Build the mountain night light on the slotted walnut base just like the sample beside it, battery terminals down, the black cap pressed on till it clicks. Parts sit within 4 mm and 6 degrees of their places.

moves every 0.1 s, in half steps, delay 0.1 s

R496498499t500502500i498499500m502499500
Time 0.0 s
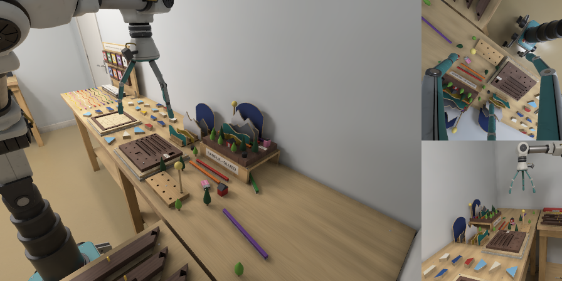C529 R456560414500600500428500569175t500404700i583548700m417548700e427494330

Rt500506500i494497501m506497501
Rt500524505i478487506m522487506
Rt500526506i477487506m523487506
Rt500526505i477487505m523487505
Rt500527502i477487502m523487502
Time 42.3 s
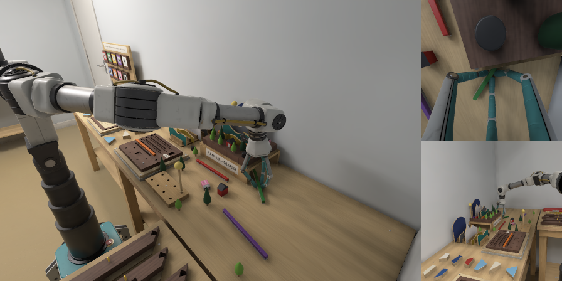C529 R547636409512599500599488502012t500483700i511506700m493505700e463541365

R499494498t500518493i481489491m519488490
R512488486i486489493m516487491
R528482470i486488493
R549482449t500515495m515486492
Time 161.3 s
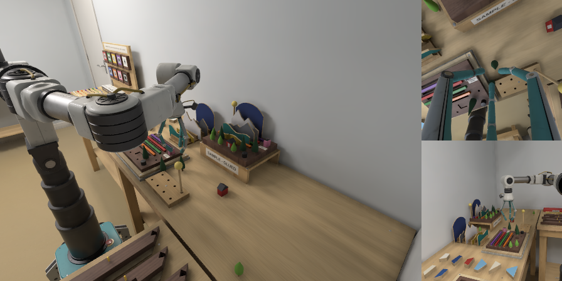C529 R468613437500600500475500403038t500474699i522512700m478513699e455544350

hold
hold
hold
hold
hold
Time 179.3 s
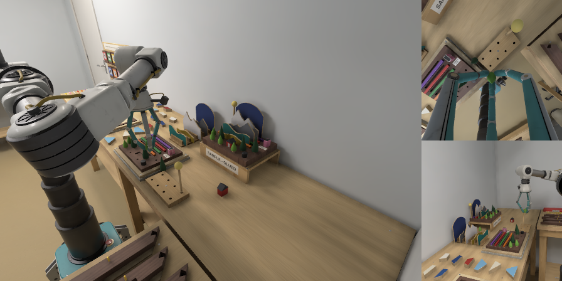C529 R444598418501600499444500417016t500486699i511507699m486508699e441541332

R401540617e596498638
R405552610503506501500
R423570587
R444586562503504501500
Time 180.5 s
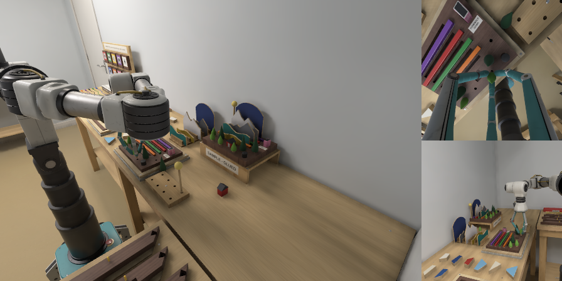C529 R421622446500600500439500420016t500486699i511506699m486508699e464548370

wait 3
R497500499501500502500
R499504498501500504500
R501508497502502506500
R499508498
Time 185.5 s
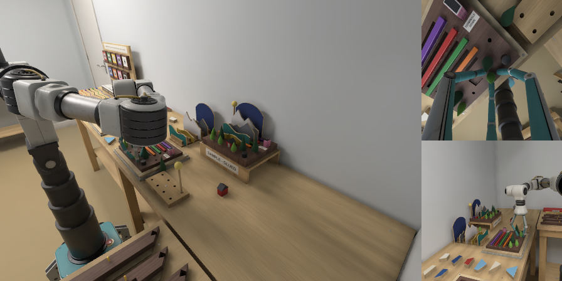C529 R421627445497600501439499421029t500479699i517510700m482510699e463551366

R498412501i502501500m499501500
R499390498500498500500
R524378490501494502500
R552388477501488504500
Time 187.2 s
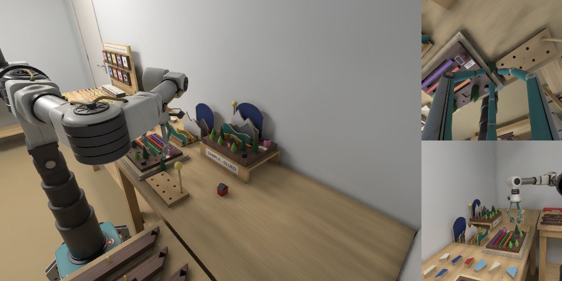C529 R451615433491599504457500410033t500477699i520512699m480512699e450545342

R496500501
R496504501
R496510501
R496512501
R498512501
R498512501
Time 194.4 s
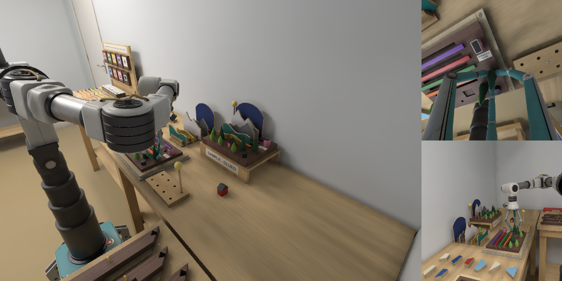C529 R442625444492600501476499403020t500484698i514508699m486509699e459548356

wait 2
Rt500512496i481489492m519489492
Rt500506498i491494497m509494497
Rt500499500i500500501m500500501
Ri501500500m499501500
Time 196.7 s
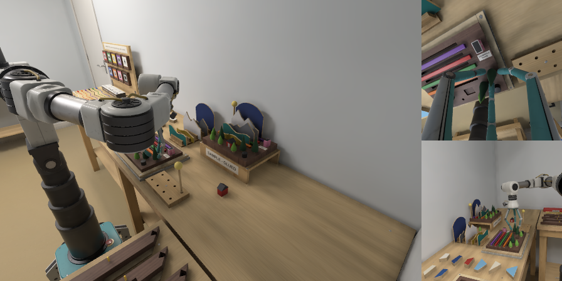C529 R442621444492600501477499403032t500477699i520511700m480511699e458548355

R566406456501474497500
R599430433501462497500
R623458417501452496500
R633476410503448495500
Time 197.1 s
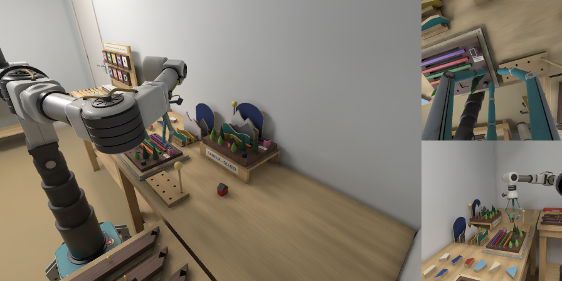C529 R454606436493600501492501400032t500477699i520511700m480511699e455544349

R635490409502446493500
R635496409500446494500
R634508412500446494500
R632520412500448494500
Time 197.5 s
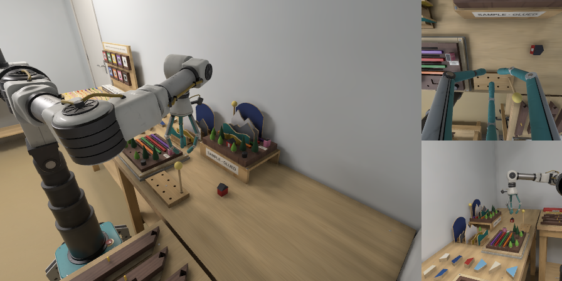C529 R478605421496600501523502403032t500477699i520511700m480511699e448543339

R629540416500450494500
R623556417500450494500
R611568425500454494500
R597570434500460494500
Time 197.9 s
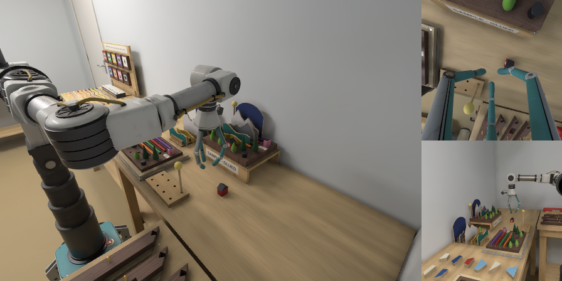C529 R500612407497600500550502414032t500477699i520511700m480511699e446544337

R570564451498470494500
R546554467499480496500
R522534485
hold
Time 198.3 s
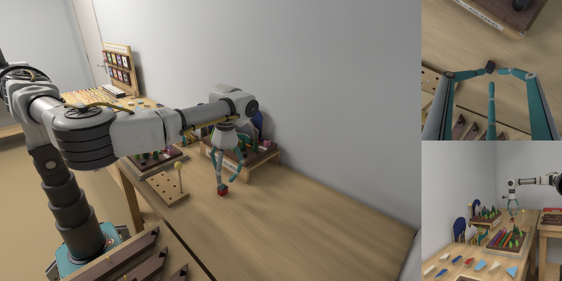C529 R513623398499600500564501423032t500477699i520511700m480511699e447545338

hold
R496498501
hold
hold
Rt500492501i494497500m505497501
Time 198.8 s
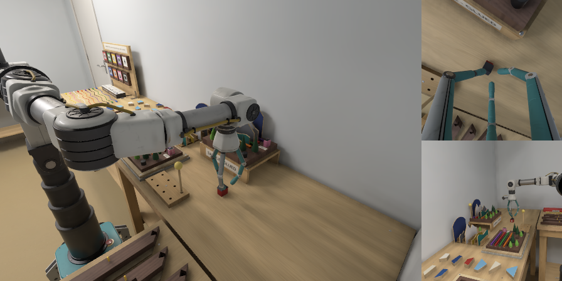C529 R514624398500600500565500424032t500477699i520511700m480511699e447546338

hold
Rt500492500i495497500m505497500
Rt500493500
Rt500493500
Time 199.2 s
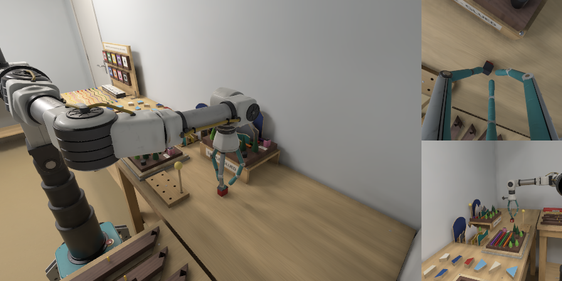C529 R514625398500600500565500424030t500468700i514508700m486508700e447546338

Rt500493500m501500500
hold
hold
hold
R496518501500498500500
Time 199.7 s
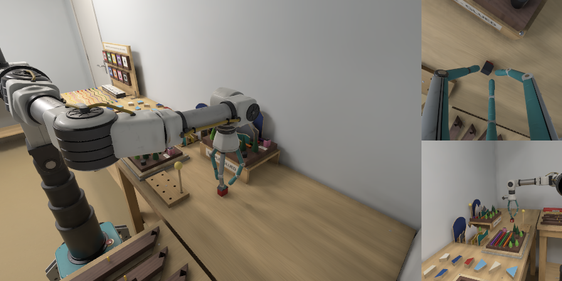C529 R514624398500600500565500424035t500460700i514508700m487508700e447546338

R497538503e506502505
R497556503e506502506
R499554503
R496538501
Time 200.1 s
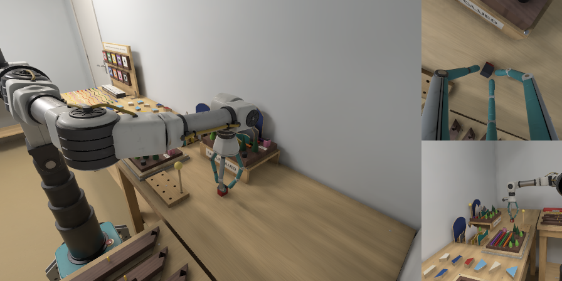C529 R514630398500600500565500424035t500460700i514508700m487508700e448546339

hold
hold
hold
hold
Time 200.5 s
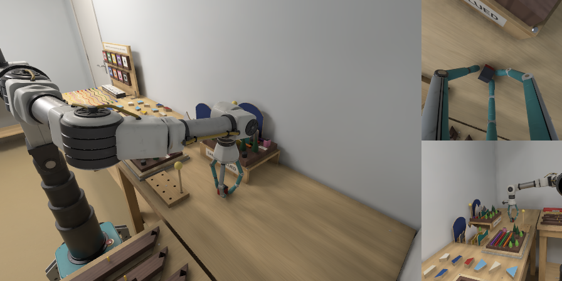C529 R514635398500600500565500424035t500460700i514508700m487508700e448546340

hold
hold
R498496501
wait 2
Rt500507500i495497500m505497500
R496496501
Rt500507500i495497500m505497500
Rt500507500i496498500m504497500
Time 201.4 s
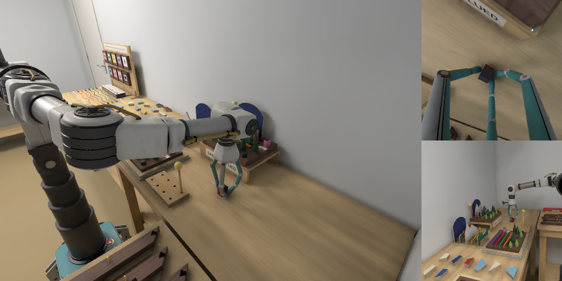C529 R514635398500600500565500424024t500466700i509505700m491505700e448546340

Rt500507500i497498500m503498500
Rt500507500
Rt500507500i497498499m503498499
Rt500507499i496496498m504496498
Ri495494498m505494498
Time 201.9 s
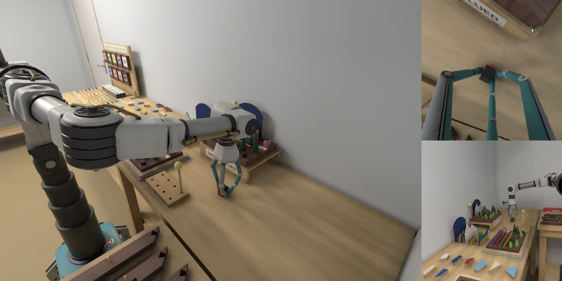C529 R514635399500600500565500424018t500472701i507505700m493505700e448546340

Rt500506499i494492497m506492497
Ri494491497m506491497
Ri494491497m505491497
hold
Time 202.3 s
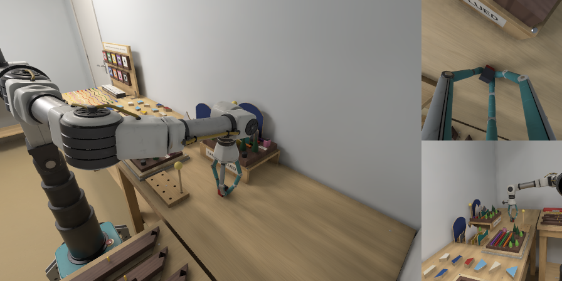C529 R514635398500600500565500424015t500471701i506503700m494503700e448546340

hold
R494474502499498498500
R489450506499494498500
R469422520500484500500
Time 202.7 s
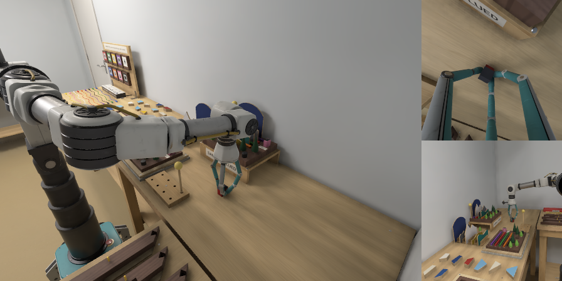C529 R514634398500600500566500424015t500470701i505502700m494502700e448546340

R444410536500474500500
R420398552500464500500
R406394561500456500500
R397394566500452500500
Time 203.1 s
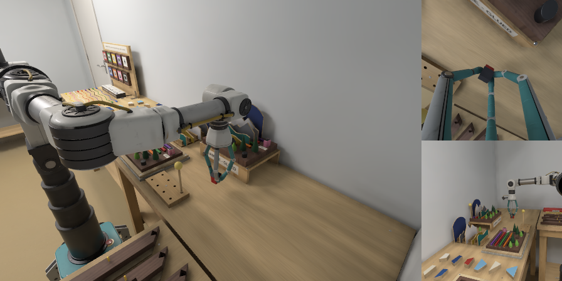C529 R507621403500600500575500433015t500469701i505502699m494502700e446544337

R392400570501448502500
R384414576501446502500
R377432581499442503500
R370456585498438501500
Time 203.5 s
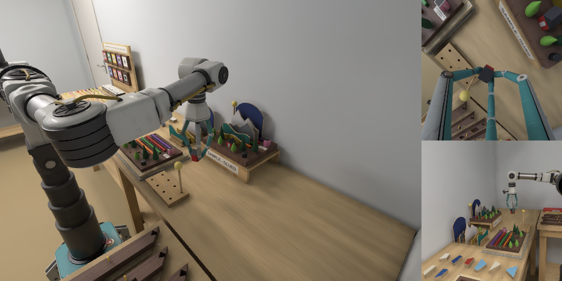C529 R489604415501600501591500458015t500469701i505502699m494502700e446542337

R366474588499436503500
R364488589501434502500e535496544
R362496587501434502500e538496555
R362500589501434502500e544494568
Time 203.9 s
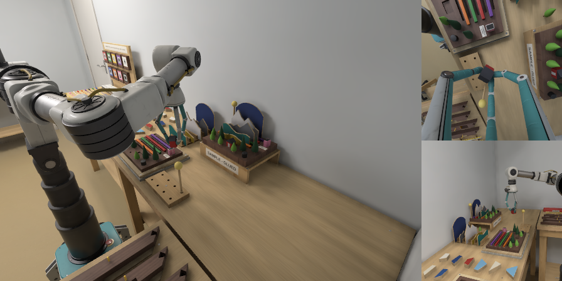C529 R467598429501600500600499494015t500469701i505502699m494502700e451542344

R362502589501434502500
R362506589501434502500
R364512587501436502500
R371534583501440502500
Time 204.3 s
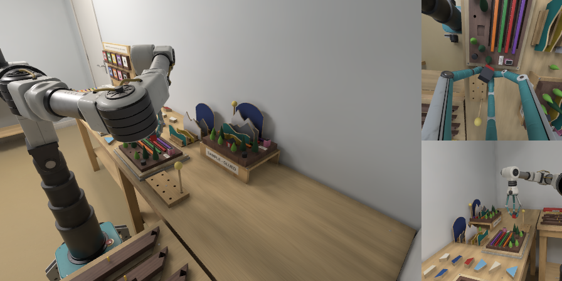C529 R444599444501600500595499532015t500469701i505502699m494502700e460541359

R385560574501446502500e535522617
R414588554501460502500e520534584
R444602534501474502500
R471598515
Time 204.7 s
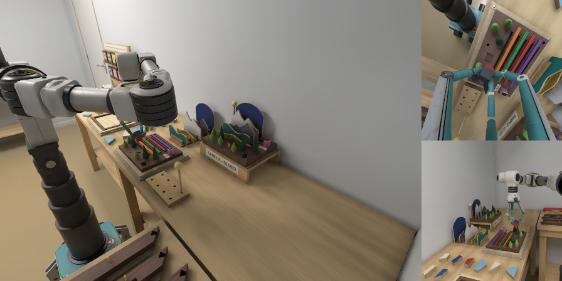C529 R425608457500600500579500561015t500469701i505502699m494502700e468545381

R487580504
R496548499
R497522499502500499500
hold
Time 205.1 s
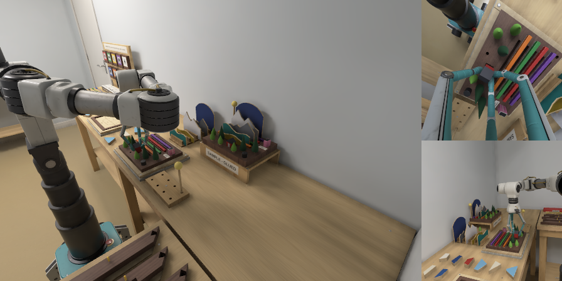C529 R421622459500600500576501565015t500469701i505502699m494502700e468551384

hold
hold
hold
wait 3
R499498498503500503500
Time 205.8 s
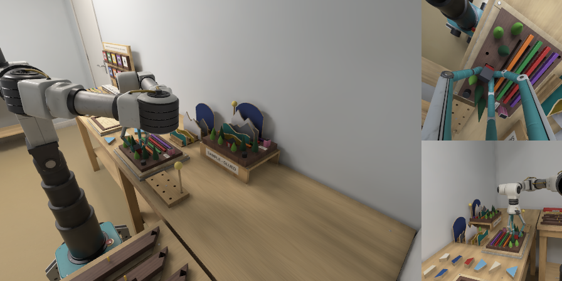C529 R421623459500600500576500565015t500469701i505502699m494502700e468552383

R503502495511500507500
R504506492512500511500
R505508494
R502508499503500503500
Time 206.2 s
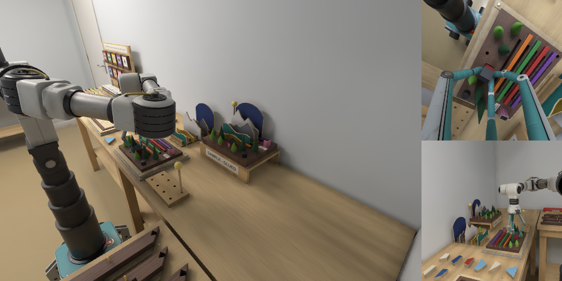C529 R422624458496600505576500565015t500469701i505502699m494502700e466552378

R499506503497500497500
R495504504491500490500
R493502504486500488500
R492502507485500486500
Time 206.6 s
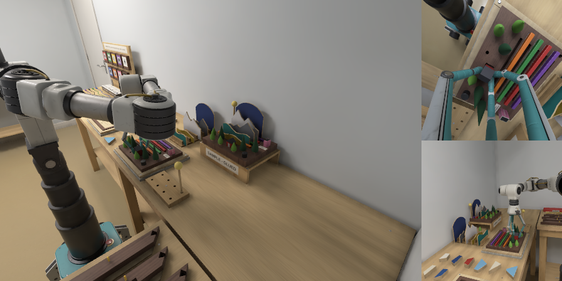C529 R422625458497600503576500565015t500469701i505502699m494502699e466553378

R492502507486500488500
R492504507488500489500
R493506504
hold
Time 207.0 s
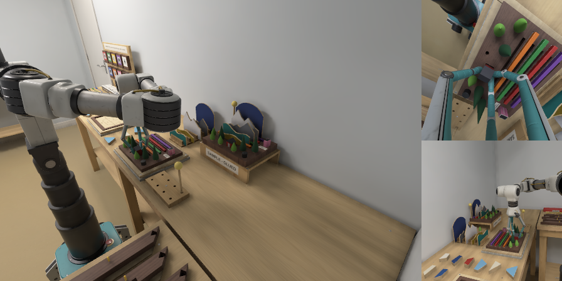C529 R422626459504600495576500565015t500469701i505501699m495501699e468553389

hold
R497502499
hold
hold
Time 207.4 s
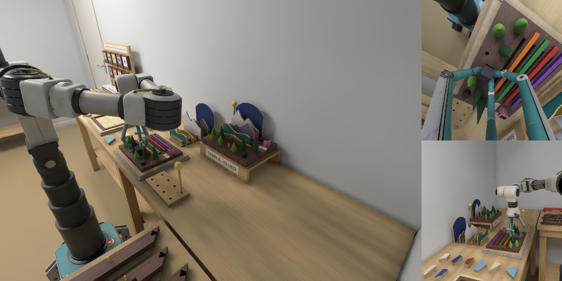C529 R422626459505600494576500565015t500469701i505502699m495502699e468553391

Rt500492500i504502499m496502499
hold
Rt500492500
Rt500493499i505504500m495504500
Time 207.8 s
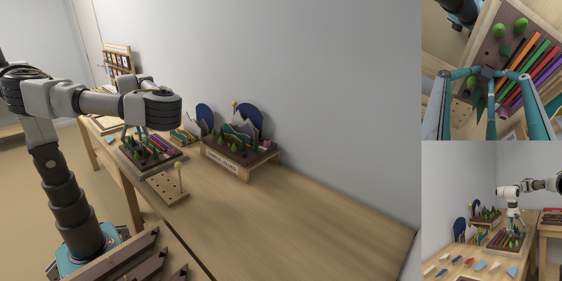C529 R422627459505600494576500565024t500462701i508503698m492503698e468554391

Ri506505501m494505501
Rt500499499i506505501
Rt500502499
hold
